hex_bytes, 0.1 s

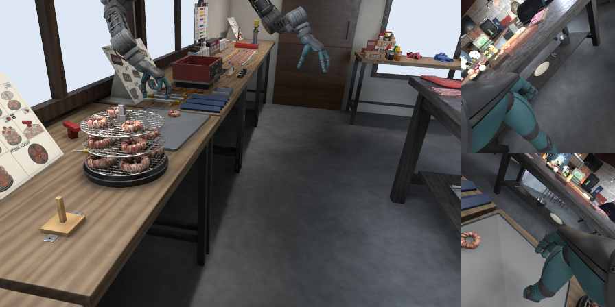R -276 365 1318, 0 100 0, 100 0 -3, 68, tips 15 5 124, 24 88 125, 6 88 125, -10 40 66. L 368 266 1522, 0 100 0, -86 0 52, 96, tips 15 12 123, 21 -106 124, 4 -106 125, -13 -107 122. Base. Camera 1368, 2 42 91, 100 -5 0

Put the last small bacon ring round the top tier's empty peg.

9018678757F980675C4AD800800800800800800800800800800800800800800800800800800000800800800800800800800800800800800800800800800
